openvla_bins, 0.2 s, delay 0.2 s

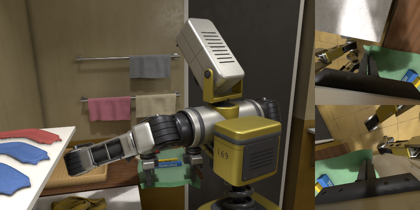R 160 325 1002, 3 97 22, 14 22 -97, 2. L -39 337 976, 4 97 22, -13 -22 97, 4. Base. Camera 571, -3 -97 -23

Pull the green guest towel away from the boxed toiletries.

128 128 128 128 128 128 33 128 128 128 128 128 128 33 128 128 128
